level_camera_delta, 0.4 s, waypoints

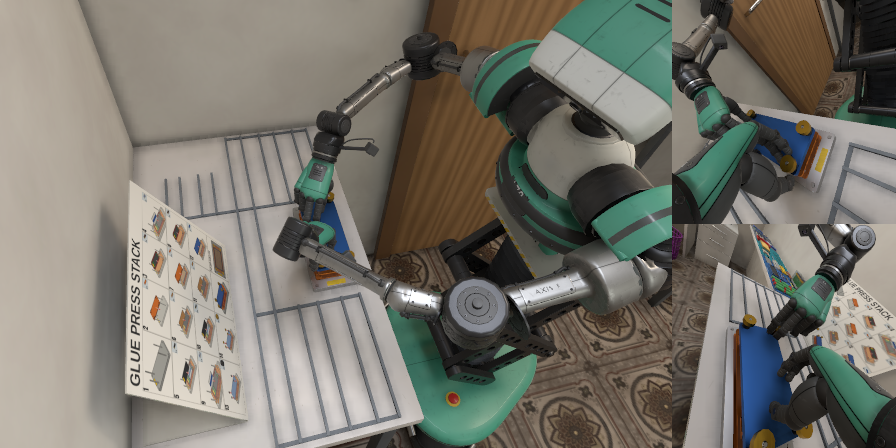R 11 873 714, -4 99 -10, -34 -11 -93, 37, tips 15 21 124, 23 73 126, 6 73 125, -10 40 66, -22 39 60. L 20 869 582, 0 100 -1, -39 -1 -92, 23, tips 10 -27 124, 24 -67 126, 6 -63 125, -10 -41 64, -21 -39 58. Base. Camera 948, 5 78 62, 100 -6 0

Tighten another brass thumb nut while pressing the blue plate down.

R501509499499500500500t499499500i500500500m500500500r500500500l500500500 L500500498501406500515t504506500i499494499m500489500r500500502l500500502
